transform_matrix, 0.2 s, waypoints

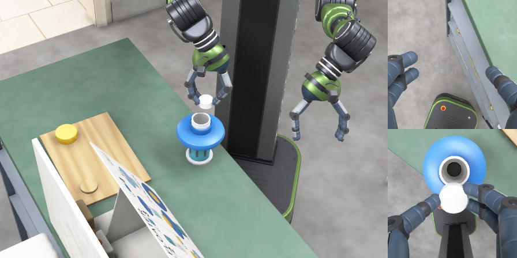R 503 -49 1080, 20 0 -98, -2 -100 0, 27, tips 0 -22 145, 12 21 147, -12 23 147. L 546 236 1072, 45 13 -88, 29 -96 0, 86, tips 0 52 145, 12 -51 147, -12 -51 147. Base. Camera 1631 163 2145, -68 -15 -72, -23 97 3
right matrix: 0.979 -0.018 0.204 0.503 -0.018 -1.000 -0.004 -0.049 0.204 0.000 -0.979 1.080; gripper: 0.027; thumb: 0.000 -0.022 0.145; index: 0.012 0.021 0.147; middle: -0.012 0.023 0.147
left matrix: 0.846 0.290 0.448 0.546 0.257 -0.957 0.134 0.236 0.468 0.001 -0.884 1.072; gripper: 0.086; thumb: 0.000 0.052 0.145; index: 0.012 -0.051 0.147; middle: -0.012 -0.051 0.147
base: 0.000 0.000 0.000

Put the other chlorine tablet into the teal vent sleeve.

right matrix: 0.978 -0.019 0.209 0.530 -0.018 -1.000 -0.004 -0.053 0.209 0.000 -0.978 1.068; gripper: 0.012; thumb: 0.000 -0.011 0.141; index: 0.012 0.011 0.143; middle: -0.012 0.012 0.144
left matrix: 0.847 0.284 0.449 0.547 0.249 -0.959 0.136 0.236 0.469 -0.003 -0.883 1.071; gripper: 0.087; thumb: 0.000 0.053 0.145; index: 0.012 -0.052 0.147; middle: -0.012 -0.052 0.147
base: 0.000 0.000 0.001
